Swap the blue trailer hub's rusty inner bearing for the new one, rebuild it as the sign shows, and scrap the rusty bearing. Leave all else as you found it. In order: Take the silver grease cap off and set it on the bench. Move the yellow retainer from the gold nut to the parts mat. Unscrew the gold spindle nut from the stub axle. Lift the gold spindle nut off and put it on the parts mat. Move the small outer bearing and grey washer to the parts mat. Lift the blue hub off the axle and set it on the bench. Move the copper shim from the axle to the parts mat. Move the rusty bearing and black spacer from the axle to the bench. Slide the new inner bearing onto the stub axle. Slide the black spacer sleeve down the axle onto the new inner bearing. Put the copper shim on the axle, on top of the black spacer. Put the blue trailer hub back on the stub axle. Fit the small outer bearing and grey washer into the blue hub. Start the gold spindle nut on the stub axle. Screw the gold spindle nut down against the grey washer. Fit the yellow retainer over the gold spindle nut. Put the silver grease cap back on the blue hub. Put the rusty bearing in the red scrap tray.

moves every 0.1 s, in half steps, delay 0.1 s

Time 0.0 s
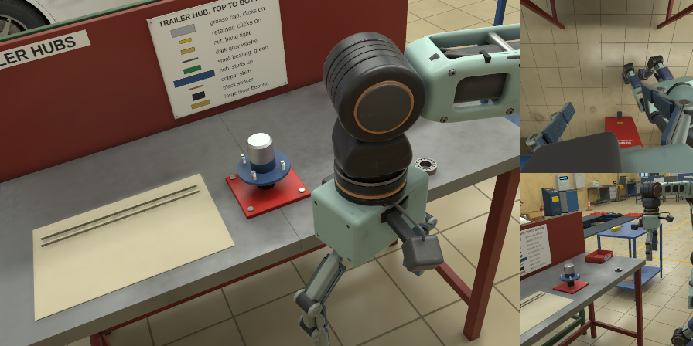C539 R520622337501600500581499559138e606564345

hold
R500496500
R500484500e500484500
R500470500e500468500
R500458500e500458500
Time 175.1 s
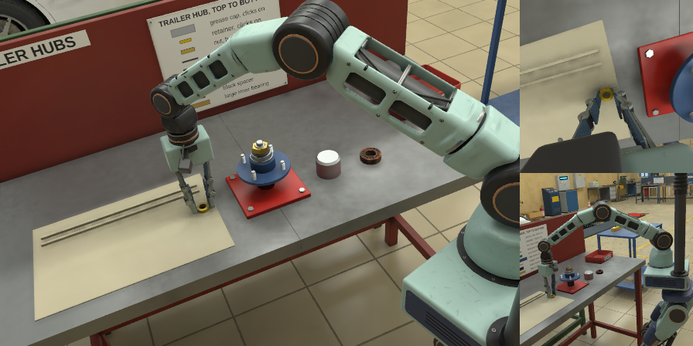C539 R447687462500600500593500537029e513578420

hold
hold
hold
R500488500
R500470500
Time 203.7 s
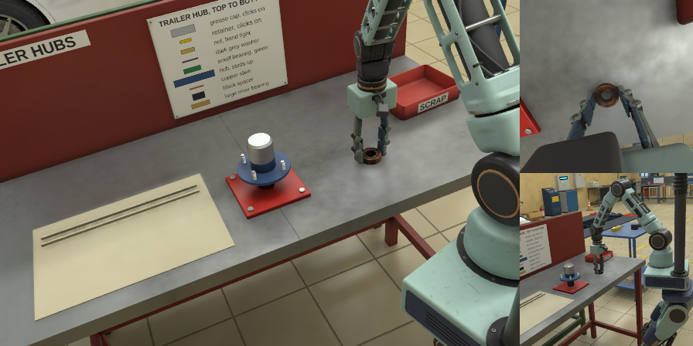C539 R549688494500600500593500537051e558553436

R500500500500500500490
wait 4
R500488500
R501470502
R504446505
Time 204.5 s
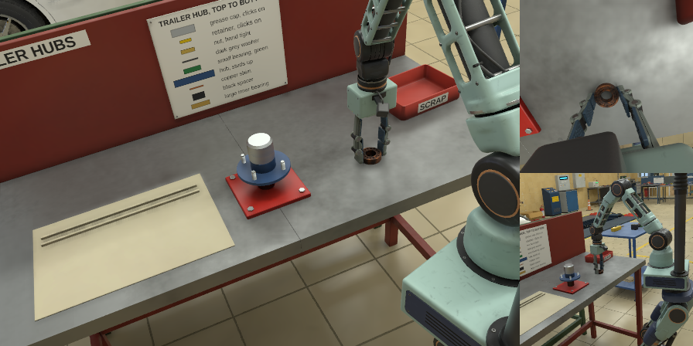C539 R549687494500600500593500537051e558552435

R511428513500498500500
R526428536
R543442561499496498500
R553462577
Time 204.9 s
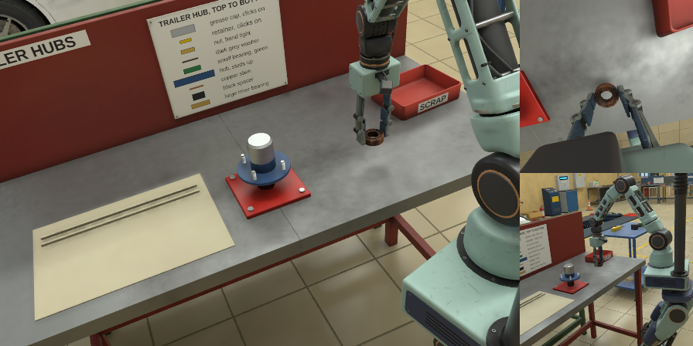C539 R551674498500600501593500538051e562548430

R555480582500498500500
R556492584
R559498585502496499500
R559504585
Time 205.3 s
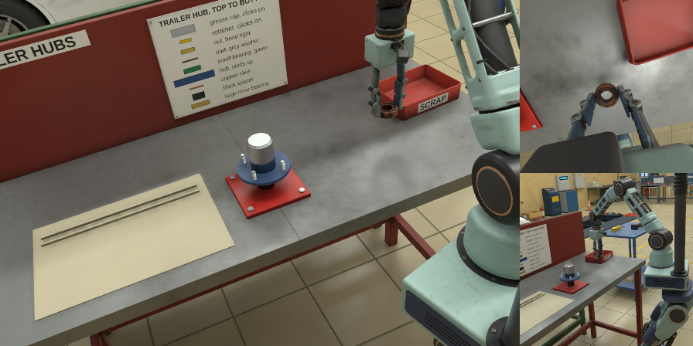C539 R563668515500600499592500539051e566554440

R559508585502496499500
R559510585
R558512583503498501500
R554514578503498501500
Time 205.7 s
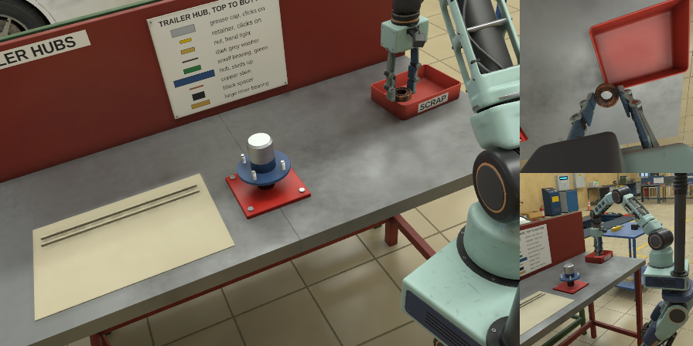C539 R576670533500600499591500542051e572565453

R547516570503496501500
R534512552
R523506533502498499500
R510500515
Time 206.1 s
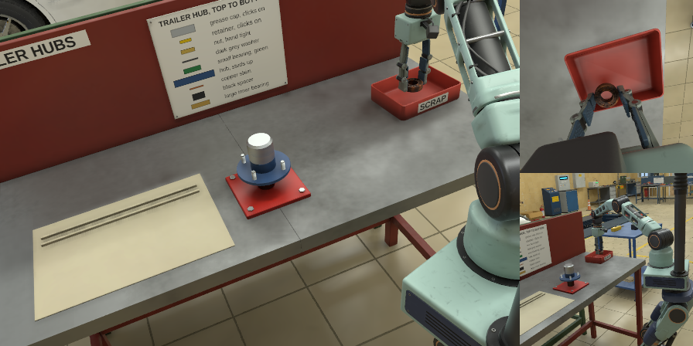C539 R587673548500600499590501544051e578580464

hold
hold
hold
R502508504
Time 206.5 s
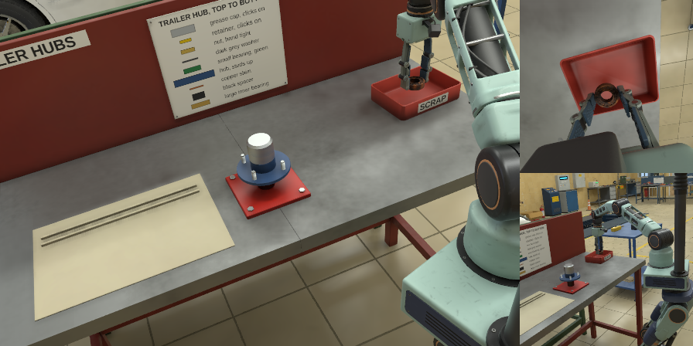C539 R588673550500600500590500544051e579583465

R505520506
R505540506
R504552503
R500550500
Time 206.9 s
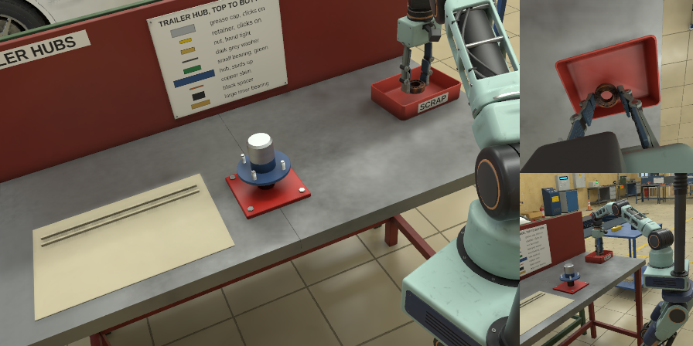C539 R589678551500600500590500544051e580586466

R500538500
R500524500
R500512500
R500502500
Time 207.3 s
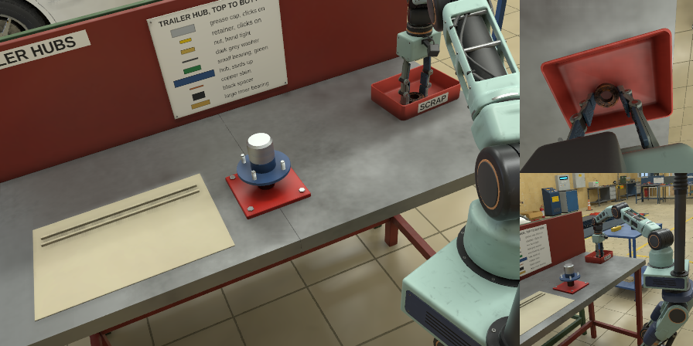C539 R589687551500600500590500544051e580589468

R500502500
hold
hold
R500502500500500500519
R500500500
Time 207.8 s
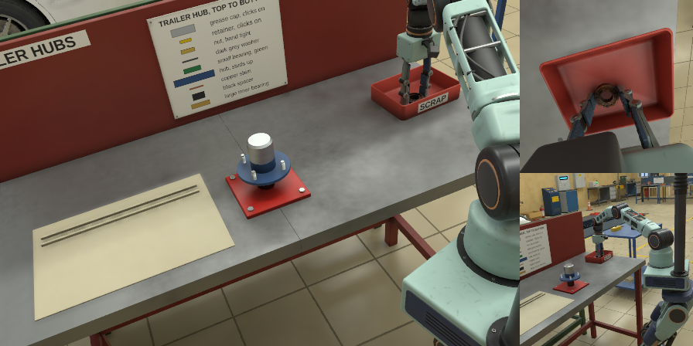C539 R589687551500600500590500544051e580590468

hold
hold
hold
hold
R500482500
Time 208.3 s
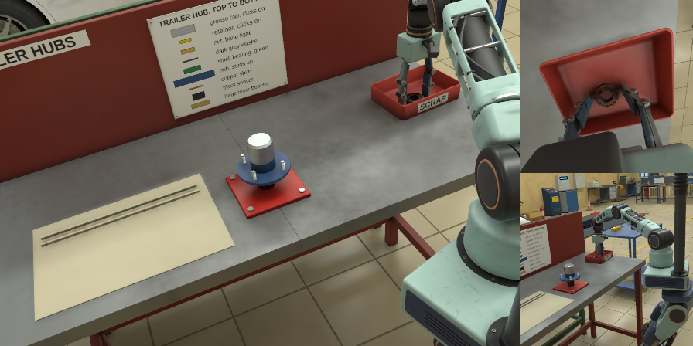C539 R589687551500600500590500544070e580590468

R500460500
R500428500
R501406497
R502392499
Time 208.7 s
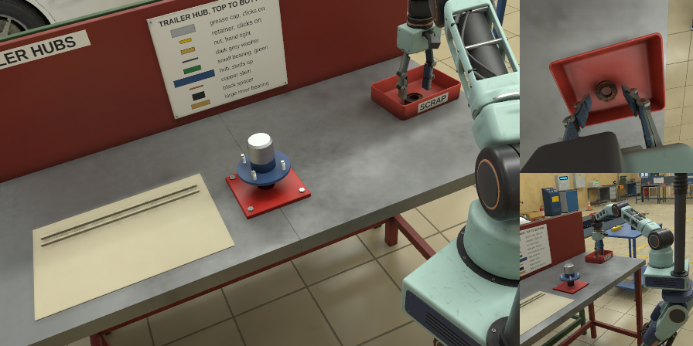C539 R589679551500600500590500544070e580586467

R500396500
R500422500
R500452500
R500478500
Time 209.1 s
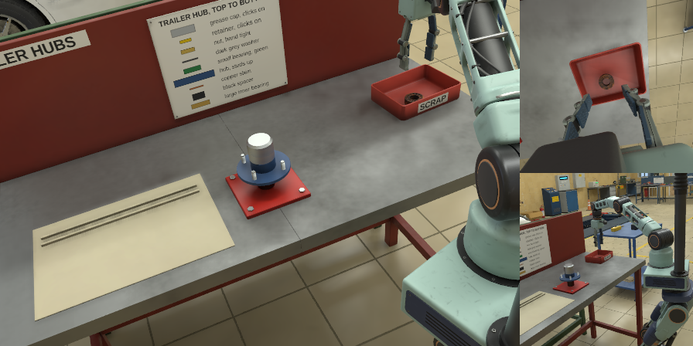C539 R589657551500600500590500544070e581580464

hold
hold
hold
hold
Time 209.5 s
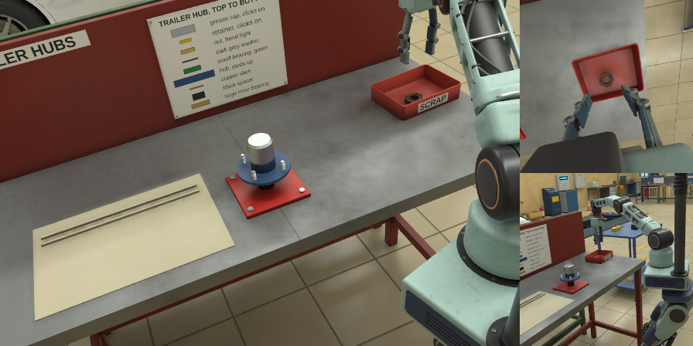C539 R589654551500600500590500544070e581580464

hold
hold
hold
hold
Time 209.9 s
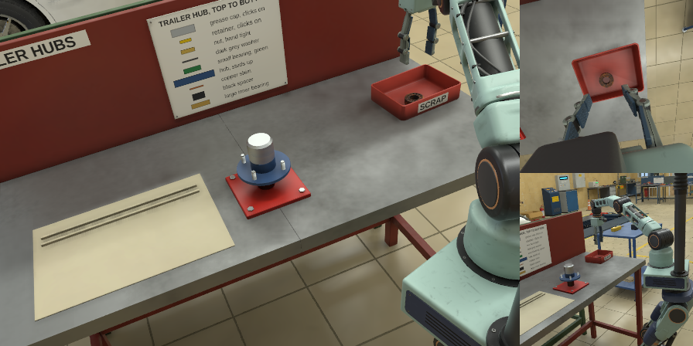C539 R589655551500600500590500544070e581580464

hold
hold
hold
hold
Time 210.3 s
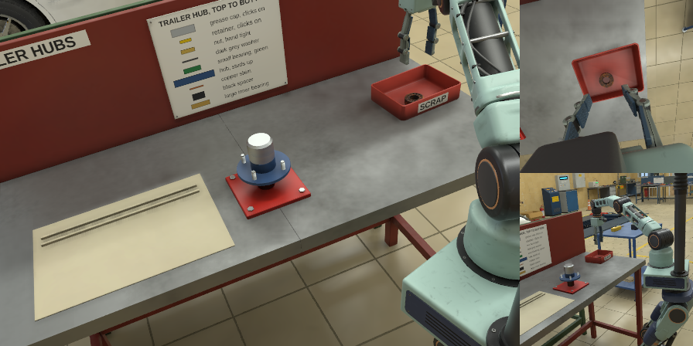C539 R589655551500600500590500544070e581580464

done
